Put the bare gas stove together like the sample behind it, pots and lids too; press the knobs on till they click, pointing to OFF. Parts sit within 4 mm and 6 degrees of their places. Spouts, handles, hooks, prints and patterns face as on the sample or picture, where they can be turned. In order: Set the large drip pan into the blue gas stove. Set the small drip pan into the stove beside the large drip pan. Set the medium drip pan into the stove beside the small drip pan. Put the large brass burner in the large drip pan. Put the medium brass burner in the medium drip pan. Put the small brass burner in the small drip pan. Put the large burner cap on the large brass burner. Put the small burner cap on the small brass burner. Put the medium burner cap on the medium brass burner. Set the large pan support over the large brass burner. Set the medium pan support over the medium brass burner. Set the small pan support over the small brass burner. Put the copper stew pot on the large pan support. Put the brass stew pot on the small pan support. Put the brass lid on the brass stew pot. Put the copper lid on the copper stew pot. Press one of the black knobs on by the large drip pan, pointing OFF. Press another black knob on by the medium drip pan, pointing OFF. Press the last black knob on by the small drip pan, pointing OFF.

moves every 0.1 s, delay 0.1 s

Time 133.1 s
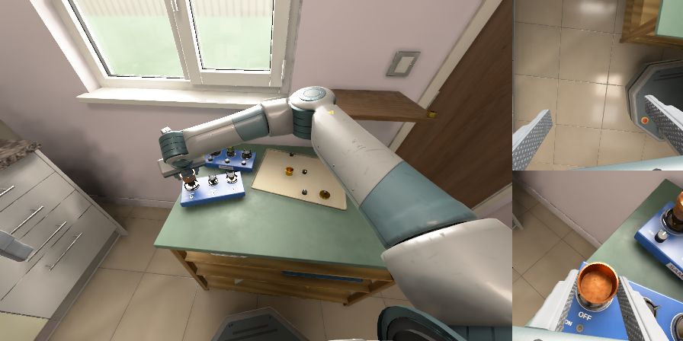C543 R432618369473583549588500548053e532544347 L373584278500600500599500517128e333551212 E490543

R501499499
hold
R502499499
hold
hold
R502499499
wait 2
R501500499
R502502498
R502505498
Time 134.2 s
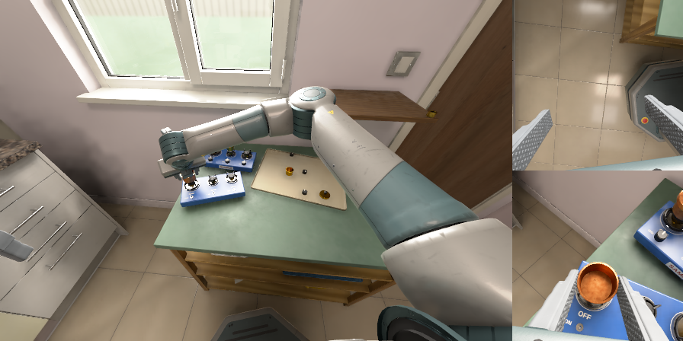C543 R432618369473583549588500547053e533544347 L373584278500600500599500517128e334551212 E490543

R501507498
R501506499
hold
hold
hold
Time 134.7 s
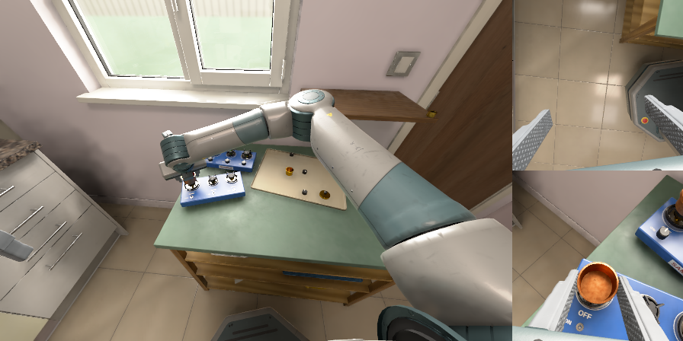C543 R432620369473583549588500547053e533546348 L373584278500600500599500517128e334551212 E490543

R501500500500500500519
hold
R501499500
hold
R501492499
R501482499
